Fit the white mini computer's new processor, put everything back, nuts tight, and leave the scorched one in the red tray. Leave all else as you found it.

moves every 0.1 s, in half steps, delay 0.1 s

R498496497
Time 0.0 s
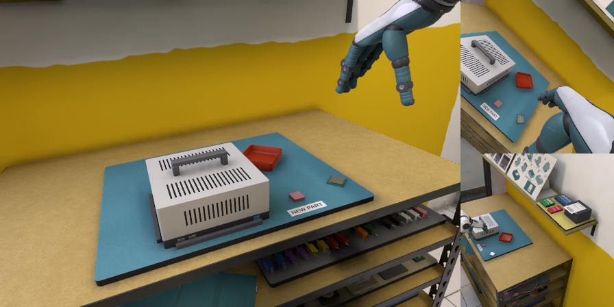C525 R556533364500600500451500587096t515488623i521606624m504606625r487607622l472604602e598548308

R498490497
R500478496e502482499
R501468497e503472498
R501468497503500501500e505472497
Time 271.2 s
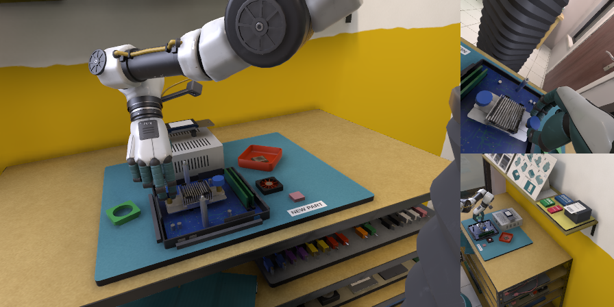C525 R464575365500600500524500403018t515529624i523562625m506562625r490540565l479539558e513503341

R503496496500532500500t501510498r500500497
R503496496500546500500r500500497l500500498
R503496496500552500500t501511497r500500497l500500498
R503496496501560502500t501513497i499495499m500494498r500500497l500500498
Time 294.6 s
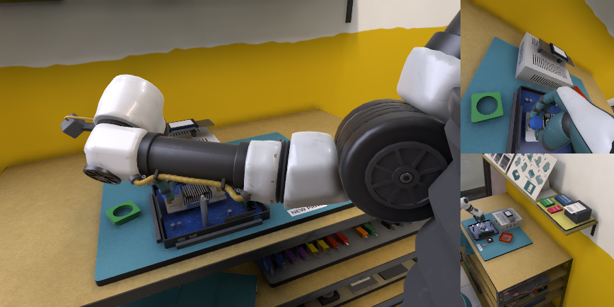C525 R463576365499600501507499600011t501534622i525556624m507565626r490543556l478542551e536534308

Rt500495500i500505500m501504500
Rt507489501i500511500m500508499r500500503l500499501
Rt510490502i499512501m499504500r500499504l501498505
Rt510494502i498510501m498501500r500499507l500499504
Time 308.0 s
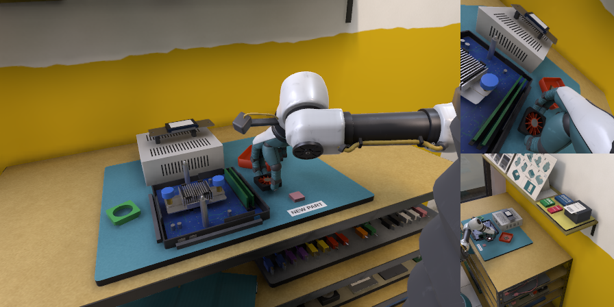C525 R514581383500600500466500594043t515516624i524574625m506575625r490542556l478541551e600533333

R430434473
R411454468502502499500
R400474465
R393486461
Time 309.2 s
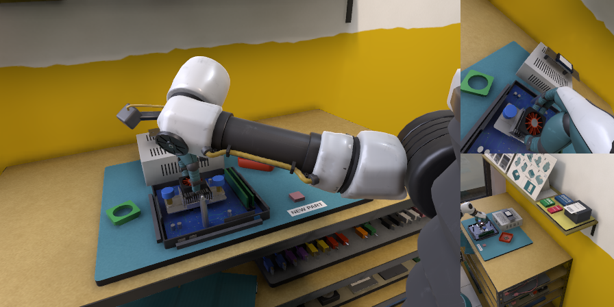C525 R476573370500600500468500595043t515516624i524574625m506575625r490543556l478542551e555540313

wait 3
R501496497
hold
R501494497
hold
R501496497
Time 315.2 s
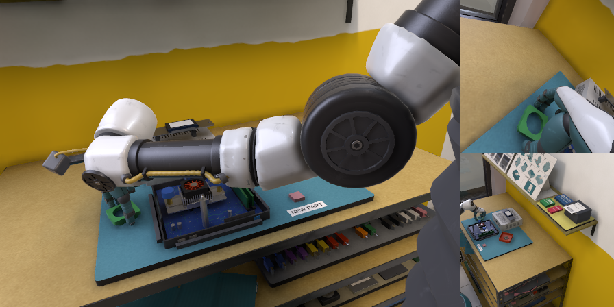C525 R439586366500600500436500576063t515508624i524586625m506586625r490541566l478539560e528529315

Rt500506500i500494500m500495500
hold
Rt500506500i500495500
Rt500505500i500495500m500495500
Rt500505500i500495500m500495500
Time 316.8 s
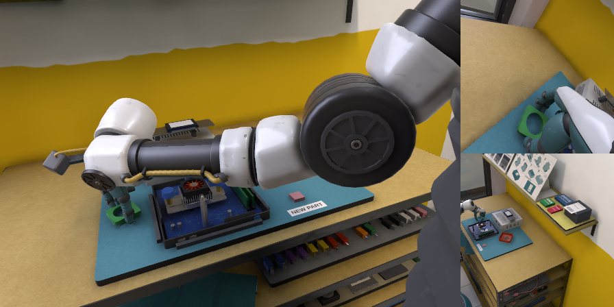C525 R439585366500600500436500576049t515513624i524577625m507578625r491540560l479539554e528529315

R501492497
R503484498
R516462500500504500500r500501498l500501498
R533440502500510500500
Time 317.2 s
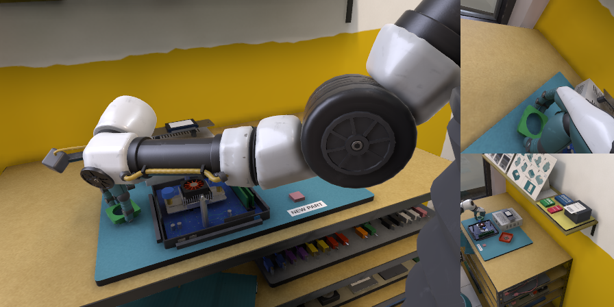C525 R440584366500600500436500576049t515513624i524577625m507578625r490540558l478540553e528529315

R550426504500514500500
R566426507500518500500r500502499l500501499
R578442509500522500500
R588460510500526500500
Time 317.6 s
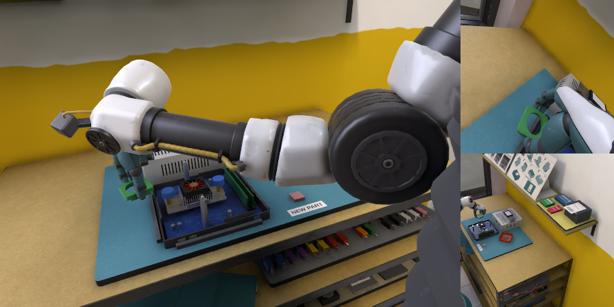C525 R450571367500600500444500583049t515513624i524577625m507578625r490542556l478542551e535533313

R598478511500530500500
R601488512499530498500
R588500510499526498500
R571508508501522497500
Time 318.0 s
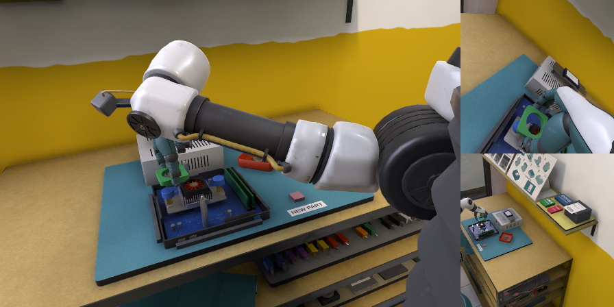C525 R469567369500600500461500592049t515513624i524577625m507578625r490543556l478542550e547538313

R540516502502514499500
R516516500
R501510497500500500500
hold
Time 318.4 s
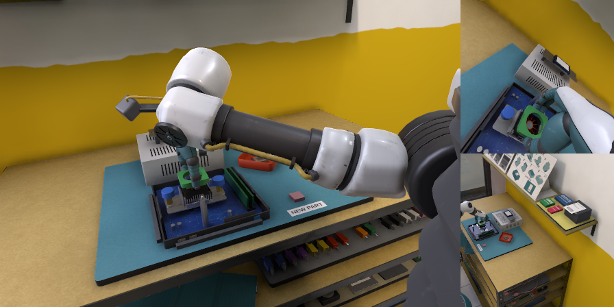C525 R476570370500600500469500595049t515513624i524577625m507578625r490543556l478542550e555540313

hold
hold
R500498500
R500500500
R500504500
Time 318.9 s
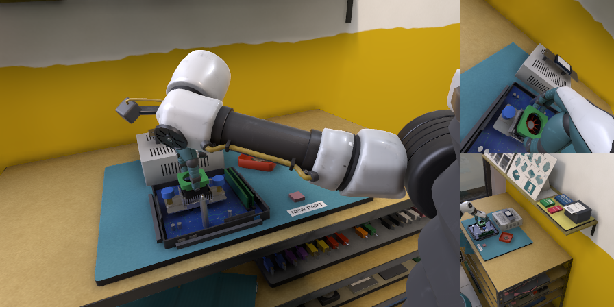C525 R476571370500600500468500595049t515513624i524577625m507578625r490543556l478542550e555540313

R502508499
R501510497
R501508497
hold
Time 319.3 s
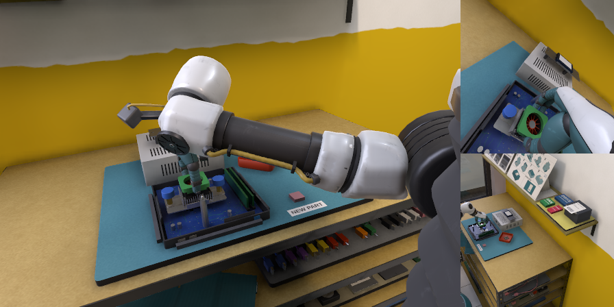C525 R476573370500600500468500595049t515513624i524577625m507578625r490543556l478542550e555541313

hold
Rt501511499i499494499m499495499
Rt500504500i500498500m500498500
Rt500499500i500501500m500501500
Rt500497500i500503500m500503500
Rt500495500i500505500m500505500
Rt500494500i500508500m500507500r500498504l501498503
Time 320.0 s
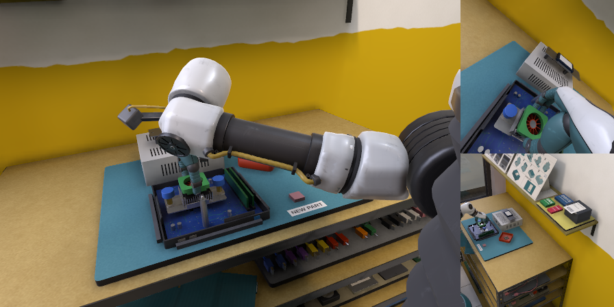C525 R476573370500600500468500595053t515511624i524579625m507579625r490543556l478542550e555541313

Rt500497500i500506500r500499504l500499503
Rr500498507l501498506
Rl500499503
Rr500500504l501498503
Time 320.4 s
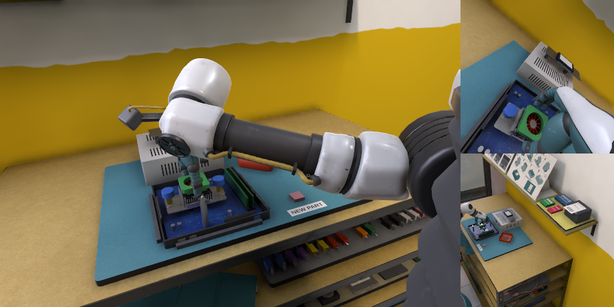C525 R476573370500600500468500595064t515507624i524586625m507586625r490541560l478540554e556541313

Rr500500502l501499503
Rr500500502
Rr500500502
hold
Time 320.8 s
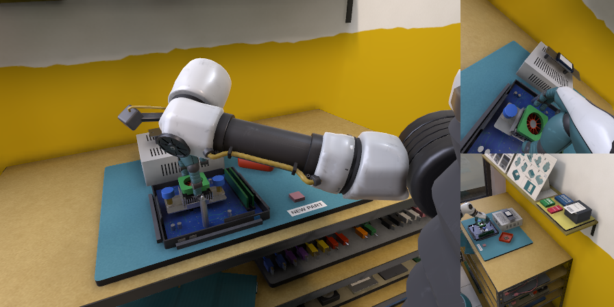C525 R476573370500600500468500595064t515507624i524586625m507586625r490540565l479539559e555541313

R499480503t500497500i500503500m500504500
R496450514l500500501
R491434537
R483444567
R477460593502498499500
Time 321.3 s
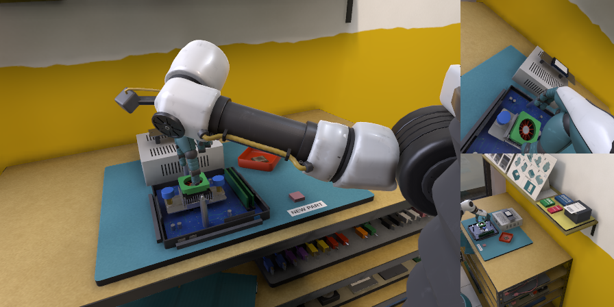C525 R475566373500600500468500595070t515504624i524589625m507590625r490541566l479539560e553540317

R474470604
R474474609503498501500
R473474607501498502500
R475476606501498502500
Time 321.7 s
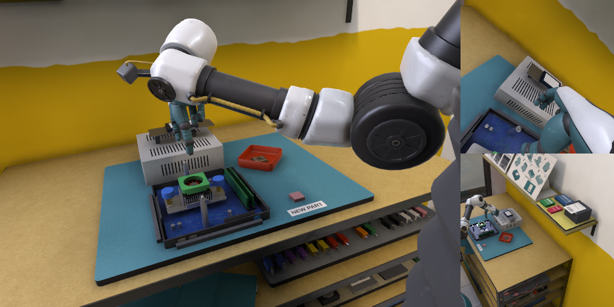C525 R470560394500600501467499594070t515504624i524589625m507590625r490541566l479539560e548533334

R473474607503498501500
R474476609503498501500
R475480606503498501500
R481484584
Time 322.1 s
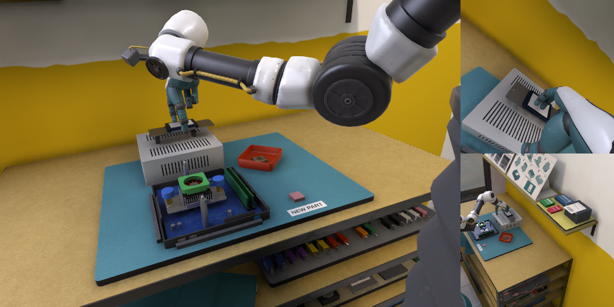C525 R465556416500600501466499594070t515504624i524589625m507590625r490541566l479539560e539522347

R490490543
hold
hold
hold
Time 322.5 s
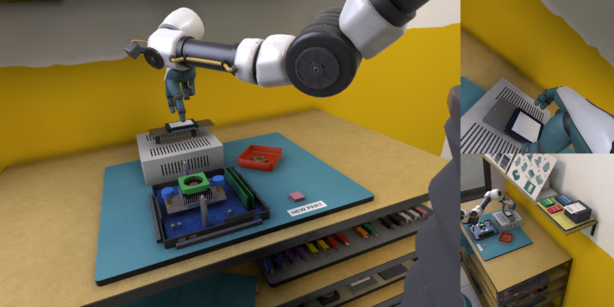C525 R462555427500600501465499594070t515504624i524589625m507590625r490541566l479539560e533515352

hold
hold
R501510497
R503522496
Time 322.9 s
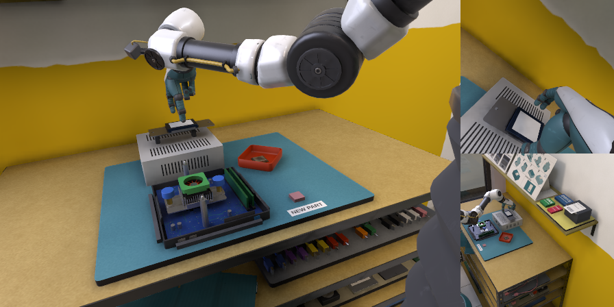C525 R463555427500600502465498594070t515504624i524589625m507590625r490541566l479539560e533515351

R504530495
R503528496
R501524497
R501518497
